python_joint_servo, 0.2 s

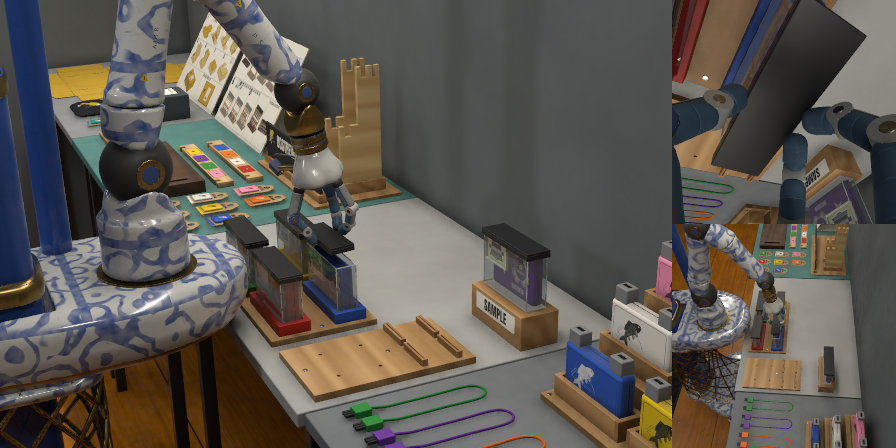R joints -13 5 -12 141 -6 24 7, 378 -7 147, 17 -6 -98, 98 1 17, 34, tips 0 -35 146, 11 17 142, -12 16 142. Torso joints 548. Base. Camera -230 -1540 780, 35 87 -35, 92 -39 -4
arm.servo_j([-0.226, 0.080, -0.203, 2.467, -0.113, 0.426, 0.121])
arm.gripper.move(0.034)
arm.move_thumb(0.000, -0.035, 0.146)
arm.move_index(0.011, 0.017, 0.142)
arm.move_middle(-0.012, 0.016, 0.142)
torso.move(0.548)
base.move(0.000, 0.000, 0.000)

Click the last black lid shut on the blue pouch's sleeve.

arm.servo_j([-0.235, 0.095, -0.204, 2.472, -0.135, 0.410, 0.149])
arm.gripper.move(0.019)
arm.move_thumb(0.000, -0.013, 0.139)
arm.move_index(0.005, 0.003, 0.136)
arm.move_middle(-0.005, 0.003, 0.135)
